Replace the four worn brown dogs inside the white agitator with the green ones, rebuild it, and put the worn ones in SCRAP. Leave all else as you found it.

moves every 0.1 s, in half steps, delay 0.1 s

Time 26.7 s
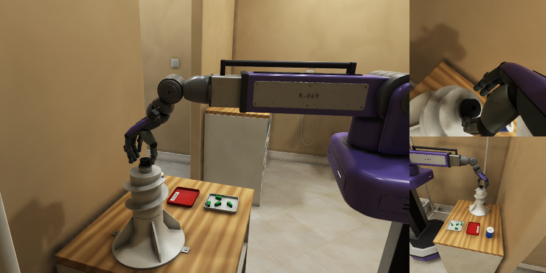C518 R454572423507600498405507529048t515515622i521579623m504578623r488578619l472580607e503520418

R480502533496500486500t500504500
R468500527t499506499
R463498510t500509499
R464498488t503509499
R476498471t506508499
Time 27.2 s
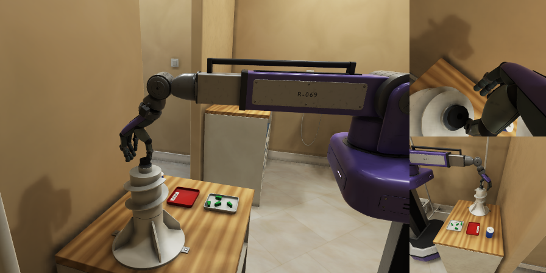C518 R448573428514599496405515529048t509515622i521579623m504578623r488578619l472580607e493519422

R494498461t509505499
R513498466t510499500
R531500475t508494502
R541500493t505490503
R541500513t501488503
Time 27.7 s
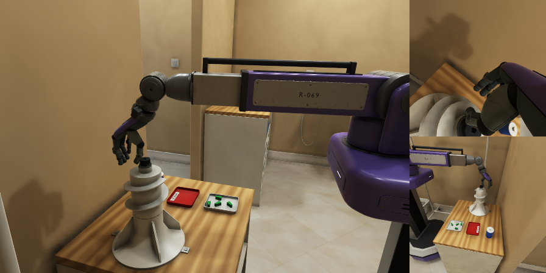C518 R449572420514599496405515529036t521527620i521579623m504578623r488578619l472580607e496519416

R528498529t496488502
R512498541t492490501
R491498539
R474498529t489502499
R464498512500500500500t490508498
